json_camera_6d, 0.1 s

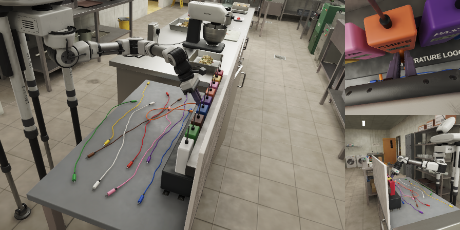R 121 -57 1114, 46 82 34, -32 51 -80, 10. Base. Camera 717, 9 -83 -55
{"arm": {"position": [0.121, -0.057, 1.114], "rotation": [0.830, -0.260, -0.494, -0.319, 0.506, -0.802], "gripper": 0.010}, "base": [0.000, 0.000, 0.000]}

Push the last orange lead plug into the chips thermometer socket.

{"arm": {"position": [0.120, -0.057, 1.115], "rotation": [0.831, -0.259, -0.492, -0.317, 0.507, -0.801], "gripper": 0.023}, "base": [0.000, 0.000, 0.000]}
